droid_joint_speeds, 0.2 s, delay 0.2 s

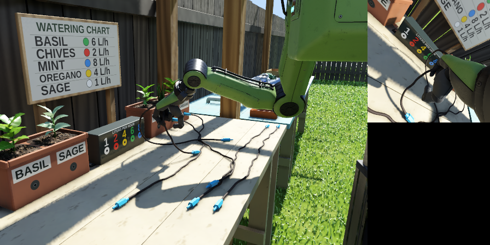R joints -5 30 119 -83 25, 435 -352 97, -6 -26 -96, 95 -32 3, 17, tips 17 25 106, 17 70 108, 6 44 73, -10 40 66. Torso joints 816. Base. Camera 221 553 370, 18 -95 -26, -98 -18 0

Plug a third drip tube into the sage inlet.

[-0.10, 0.33, -0.30, 0.14, 0.48, 0.83, 0.000, 0.000, 0.000, 0.000, 0.000, 0.000, 0.000, 0.000, 0.000, 0.000, 0.000, 0.000, 0.000, 0.000, 0.000, 0.00]
